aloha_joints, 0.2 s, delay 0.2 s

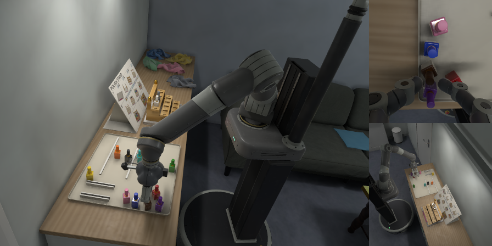R joints -62 49 -41 105 28 51 87, 521 253 875, -1 -5 -100, -21 -98 5, 24, tips 0 -24 176, 30 125 157, 0 22 178, -30 125 157. Torso joints 797. Base. Camera 558 920 1687, -16 -81 -57, -99 10 13
[-1.075, 0.849, -0.714, 1.841, 0.486, 0.894, 1.518, 0.15, 0.000, -0.024, 0.176, 0.030, 0.125, 0.157, 0.000, 0.022, 0.178, -0.030, 0.125, 0.157, 0.797, 0.000, 0.000, 0.000]

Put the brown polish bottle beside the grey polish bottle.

[-1.057, 0.877, -0.690, 1.840, 0.522, 0.858, 1.509, 0.15, 0.000, -0.024, 0.176, 0.030, 0.124, 0.158, 0.000, 0.022, 0.178, -0.030, 0.125, 0.157, 0.797, 0.000, 0.000, 0.000]
